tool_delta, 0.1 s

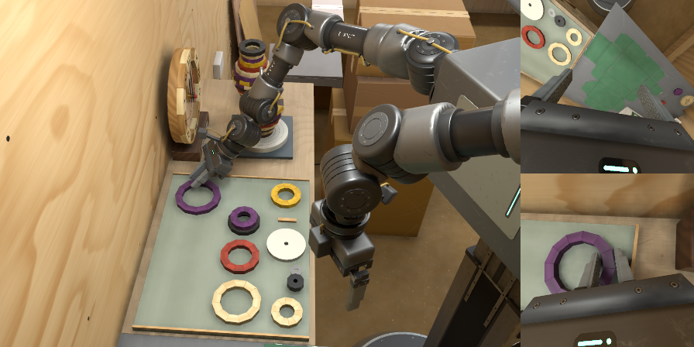R -185 1059 1044, -68 71 -19, -26 0 97, 25. L 118 696 480, 0 100 0, 37 0 -93, 110. Base. Camera 1091, 0 70 71, 100 0 0

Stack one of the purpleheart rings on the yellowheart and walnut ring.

R501500500500500500475 L499500500 B500500500
